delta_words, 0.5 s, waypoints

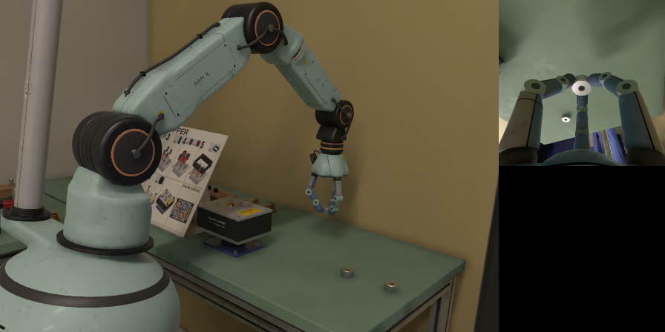R 224 374 1228, 1 100 1, 99 -1 -15, 23, tips 0 -19 146, 17 10 146, -17 11 146. Base. Camera 472, 1 22 98, 100 -5 0

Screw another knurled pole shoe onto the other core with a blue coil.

R left 26 up 44 near 4 ccw 39 close 14t500514494i484491492m517490491 B500499500
